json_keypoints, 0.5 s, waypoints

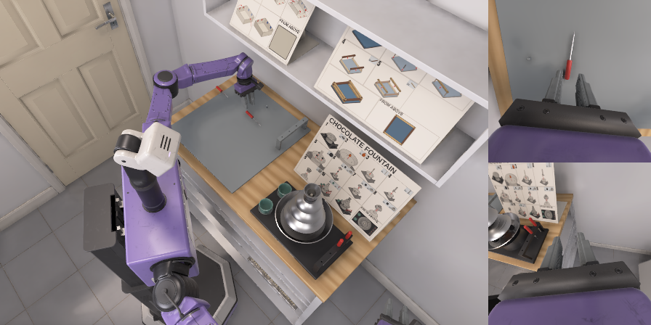R 659 -404 256, 55 65 -53, 76 -65 0, 31. L 463 574 84, 8 -22 -97, -92 -40 1, 28. Base. Camera 200 -490 1325, 12 52 -85, 98 -22 0
{"right": {"points": [593.2, -481.5, 319.0, 640.0, -387.4, 255.6, 678.9, -420.6, 255.8]}, "left": {"points": [453.4, 600.4, 200.8, 441.4, 564.9, 84.3, 485.1, 583.9, 83.8]}, "base": [0.0, 0.0, 0.000]}

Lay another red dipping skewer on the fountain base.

{"right": {"points": [594.6, -480.7, 319.5, 640.9, -387.0, 255.2, 679.8, -420.2, 255.1]}, "left": {"points": [422.1, 667.0, 156.1, 432.4, 587.0, 64.2, 475.7, 607.0, 63.9]}, "base": [0.1, 0.0, 0.000]}
